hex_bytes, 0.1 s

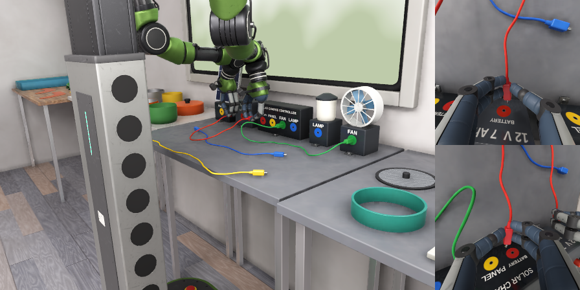R 111 296 1355, -22 91 35, -52 -41 75, 6, tips 0 -11 144, 12 13 146, -12 11 146. L 33 303 1477, 3 100 -8, -56 8 83, 5, tips 0 11 144, 12 -11 146, -12 -11 146. Base. Camera 371, -1 28 96, 100 5 0

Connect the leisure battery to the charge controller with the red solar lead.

7A47F084E7DA828746FFF8008008008008008008008008007C180082F809805829FFF800800800800800800800800800800800800
